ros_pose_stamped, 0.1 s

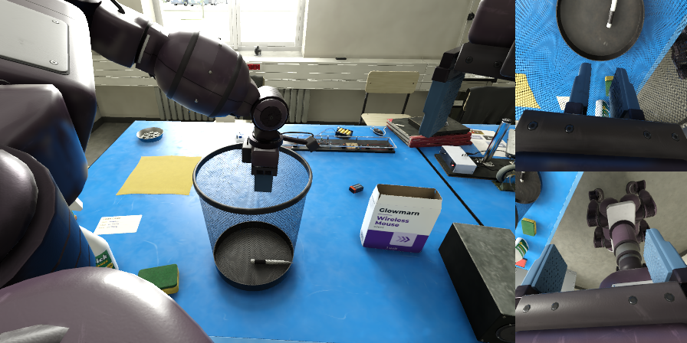R 452 85 527, 0 0 -100, 0 -100 0, 94. L 512 436 258, -3 3 -100, -70 -72 0, 25. Camera 162 66 637, 55 61 -57, 74 -67 0
right_pose: {position: {x: 0.4518, y: 0.0848, z: 0.5271}, orientation: {x: 1.000, y: 0.001, z: 0.000, w: 0.001}}
right_gripper: {position: 0.0940}
left_pose: {position: {x: 0.5124, y: 0.4365, z: 0.2581}, orientation: {x: -0.926, y: 0.377, z: 0.017, w: 0.007}}
left_gripper: {position: 0.0250}

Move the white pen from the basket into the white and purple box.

right_pose: {position: {x: 0.4511, y: 0.0845, z: 0.5277}, orientation: {x: 1.000, y: 0.001, z: 0.000, w: 0.000}}
left_pose: {position: {x: 0.5081, y: 0.4320, z: 0.2092}, orientation: {x: -0.925, y: 0.379, z: 0.021, w: 0.009}}
